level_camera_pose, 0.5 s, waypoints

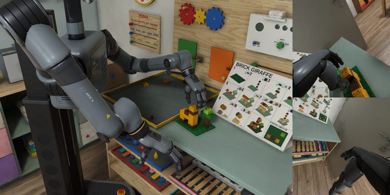R 36 593 672, 0 100 0, 99 0 -12, 96, tips 17 -13 122, 29 106 123, 6 107 125, -18 107 121. L 220 627 1124, 4 100 0, -58 3 81, 50, tips 17 -13 123, 27 -80 124, 6 -80 124, -13 -40 66. Base. Camera 1464, -1 47 89, 100 1 0
R509648418500600500599500488096t500500500i500500500m500500500r500500500 L555657531504600500442503581050t500500500i500500500m500500500r500500500 B500500500

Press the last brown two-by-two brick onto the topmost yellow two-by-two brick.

L556649559511599506413506548050
